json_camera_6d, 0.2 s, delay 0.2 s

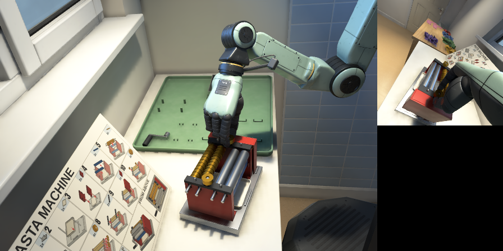R 108 31 903, 11 81 58, -49 55 -67, 8, tips 20 37 148, 21 76 149, 8 53 86, -13 48 76. Base. Camera 720, -11 -80 -59
{"arm": {"position": [0.108, 0.031, 0.903], "rotation": [0.865, 0.212, -0.454, -0.489, 0.553, -0.674], "gripper": 0.008, "thumb": [0.020, 0.037, 0.148], "index": [0.021, 0.076, 0.149], "middle": [0.008, 0.053, 0.086], "ring": [-0.013, 0.048, 0.076]}, "base": [0.000, 0.000, 0.000]}

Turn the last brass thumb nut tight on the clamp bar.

{"arm": {"position": [0.108, 0.030, 0.902], "rotation": [0.761, 0.313, -0.568, -0.639, 0.514, -0.572], "gripper": 0.000, "thumb": [0.022, 0.058, 0.141], "index": [0.024, 0.056, 0.143], "middle": [0.008, 0.053, 0.079], "ring": [-0.013, 0.049, 0.071]}, "base": [0.000, 0.000, 0.000]}
